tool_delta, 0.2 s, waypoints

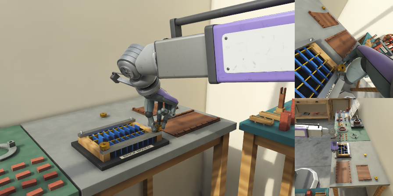R 27 281 696, -1 100 0, 65 1 76, 18, tips 15 31 122, 24 63 123, 7 63 122, -8 28 65, -17 31 57. Base. Camera 337, 0 27 96, 100 1 0

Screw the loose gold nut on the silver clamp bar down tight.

R500500500499498556485t502509497i499495499m500497499r500500498l500500501 B500500500
